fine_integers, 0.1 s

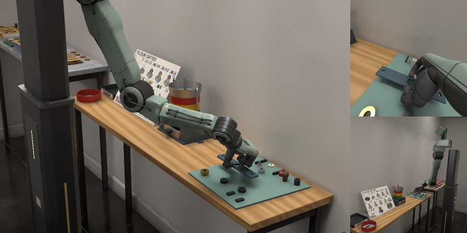R 480 -327 48, 2 35 -93, 100 -6 0, 17, tips 22 31 129, 23 80 131, 8 54 75, -14 52 67. Base. Camera -748 -1855 966, 50 79 -35, 85 -53 0
47989,-32709,4843,-20884,-19683,-3865,1686,2207,3096,12941,2291,8002,13108,850,5382,7535,-1388,5158,6702,0,0,0

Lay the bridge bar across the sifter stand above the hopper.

48127,-31835,7879,-20867,-19685,-3865,143,2338,4792,12230,2576,6401,12386,851,5370,7564,-1409,5108,6779,-3,0,4
